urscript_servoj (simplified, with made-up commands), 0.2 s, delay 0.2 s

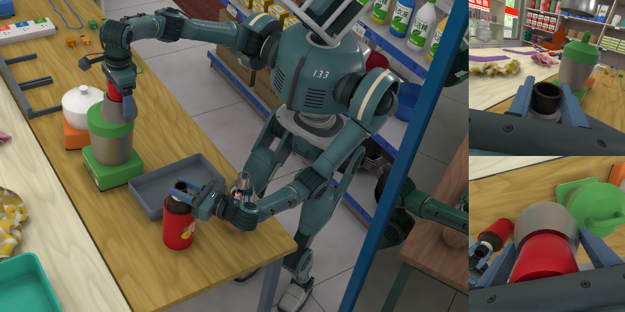R joints 110 28 -85 47 94 -113 -141, 581 -281 370, 0 0 -100, -33 -95 0, 88. L joints 39 -11 0 69 76 -75 109, 589 -57 212, 20 -98 0, -98 -20 0, 35. Torso joints 367. Base. Camera 1464 684 1384, -62 -41 -67, -62 78 10
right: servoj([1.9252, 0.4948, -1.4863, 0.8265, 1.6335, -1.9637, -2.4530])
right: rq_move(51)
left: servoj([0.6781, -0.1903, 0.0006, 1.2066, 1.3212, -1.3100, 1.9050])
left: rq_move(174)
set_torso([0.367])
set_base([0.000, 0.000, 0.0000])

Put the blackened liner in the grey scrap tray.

right: servoj([1.9257, 0.4956, -1.4860, 0.8282, 1.6338, -1.9641, -2.4520])
right: rq_move(83)
left: servoj([0.7483, -0.1938, -0.0122, 1.2912, 1.2917, -1.3230, 2.0559])
left: rq_move(183)
set_base([0.000, 0.000, 0.0001])
